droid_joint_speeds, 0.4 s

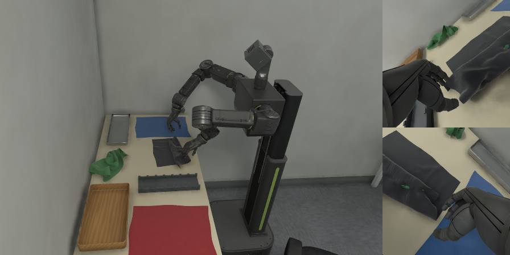R joints 94 66 -123 110 74 -46 48, 440 -278 72, -39 10 -92, 92 10 -38, 33, tips 11 9 104, 18 61 105, 3 49 105, -10 49 102, -25 56 94. L joints 97 1 -133 122 38 -81 147, 389 -9 73, 9 -4 -99, -99 -10 -9, 38, tips 13 -14 105, 17 -64 106, 3 -64 105, -10 -65 102, -23 -67 92. Torso joints 737. Base. Camera 636 1297 1069, -16 -84 -52, -99 14 7

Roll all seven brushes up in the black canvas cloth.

[-0.08, 0.09, 0.00, 0.17, -0.50, 0.16, 0.32, 0.63, 0.003, 0.022, 0.000, 0.000, 0.000, 0.000, 0.001, 0.030, 0.000, 0.000, 0.027, 0.000, 0.003, 0.021, -0.004, -0.01, -0.08, -0.06, -0.04, -0.04, 0.00, 0.13, 0.59, 0.000, -0.006, 0.000, 0.000, 0.007, 0.000, 0.000, 0.007, -0.001, 0.000, 0.008, 0.000, 0.001, 0.006, -0.001, -0.001, 0.000, 0.000, 0.000]
